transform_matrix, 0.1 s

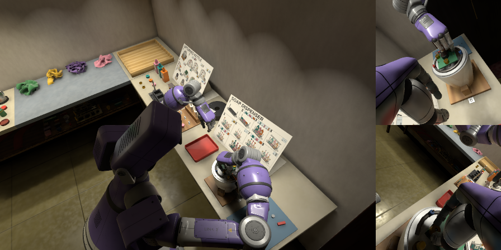R 442 -46 195, 0 0 -100, -32 95 0, 4, tips 12 33 124, 17 59 125, 7 45 63, -10 43 56. L 483 173 261, 0 0 -100, -17 98 0, 10, tips 15 -29 124, 16 -65 125, 7 -43 74, -10 -41 65. Base. Camera 109 -510 1151, 25 63 -74, 87 -48 -11
right matrix: -0.948 -0.318 -0.003 0.442 -0.318 0.948 -0.002 -0.046 0.004 -0.001 -1.000 0.195; gripper: 0.004; thumb: 0.012 0.033 0.124; index: 0.017 0.059 0.125; middle: 0.007 0.045 0.063; ring: -0.010 0.043 0.056
left matrix: -0.985 -0.173 -0.001 0.483 -0.173 0.985 -0.005 0.173 0.001 -0.004 -1.000 0.261; gripper: 0.010; thumb: 0.015 -0.029 0.124; index: 0.016 -0.065 0.125; middle: 0.007 -0.043 0.074; ring: -0.010 -0.041 0.065
base: 0.000 0.000 0.000

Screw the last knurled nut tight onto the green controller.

right matrix: -0.974 -0.226 -0.004 0.443 -0.226 0.974 -0.001 -0.047 0.004 -0.001 -1.000 0.195; gripper: 0.000; thumb: 0.026 0.056 0.115; index: 0.020 0.039 0.116; ring: -0.010 0.042 0.057
left matrix: -0.985 -0.173 0.000 0.483 -0.173 0.985 -0.005 0.173 0.001 -0.004 -1.000 0.261; thumb: 0.015 -0.030 0.124; index: 0.015 -0.064 0.125; middle: 0.006 -0.043 0.074; ring: -0.010 -0.041 0.066
